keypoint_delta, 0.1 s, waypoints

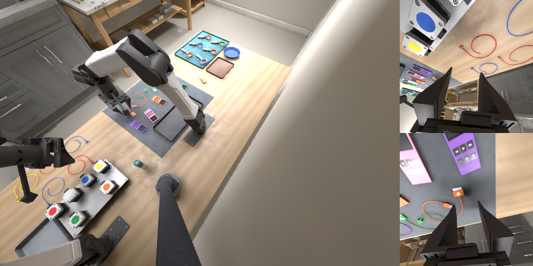R -383 574 398, -17 98 10, -66 -3 -75, 48. L -524 512 116, 2 91 40, -100 1 2, 60. Camera 1423, 0 91 42, 100 0 0

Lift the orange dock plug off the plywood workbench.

R506506498501500500501501499 L500500500
